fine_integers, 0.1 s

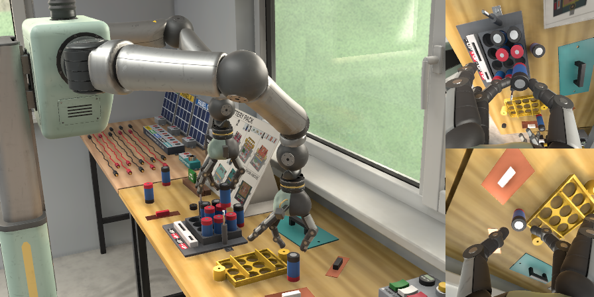R 502 -346 102, 0 0 -100, -70 71 1, 37, tips 0 -29 145, 23 102 129, 0 26 147, -23 102 130. L 457 -19 158, 0 0 -100, 97 -25 0, 26, tips 0 23 145, 23 -78 145, 0 -21 146, -23 -77 145. Base. Camera -125 -1478 754, 35 89 -29, 92 -38 -4
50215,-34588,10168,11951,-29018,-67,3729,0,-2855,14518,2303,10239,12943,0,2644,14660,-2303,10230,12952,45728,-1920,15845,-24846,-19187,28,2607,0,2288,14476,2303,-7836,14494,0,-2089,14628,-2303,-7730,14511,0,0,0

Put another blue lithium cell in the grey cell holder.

50216,-34594,10129,11948,-29026,-79,3717,0,-2827,14516,2303,10259,12929,0,2683,14652,-2303,10268,12933,45698,-1977,13064,-24874,-19202,16,1155,0,1307,14130,2303,-7800,14510,0,-524,14096,-2303,-7720,14514,-15,-3,1
